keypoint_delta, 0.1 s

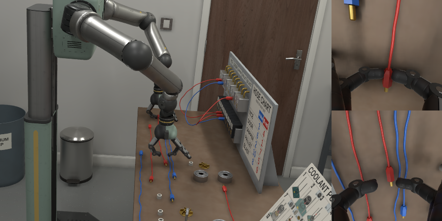R 66 784 1600, 4 100 -1, 100 -4 7, 26, tips 0 -23 129, 23 98 134, 0 21 131, -23 101 130. L 37 818 2110, 6 100 2, -100 6 -5, 8, tips 0 15 127, 23 -92 138, 0 -10 130, -23 -90 138. Base. Camera 818, 3 34 94, 100 -9 0

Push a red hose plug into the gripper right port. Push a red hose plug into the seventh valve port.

R502507500499500501499500502t500500500i500503497m500500500r500502499 L500504501502498500486500499t500484487i500503502m500522488r500506504 B500500500
